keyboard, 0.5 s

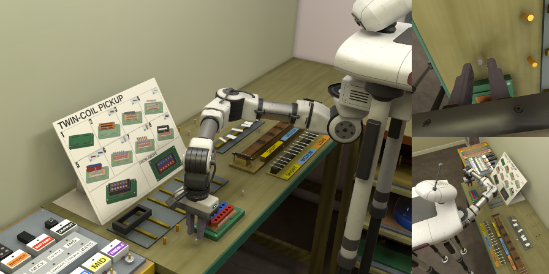R -4 863 1123, 0 100 0, -83 0 55, 21. Base. Camera 910, 1 45 89, 100 -3 0

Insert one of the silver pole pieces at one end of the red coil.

> f14
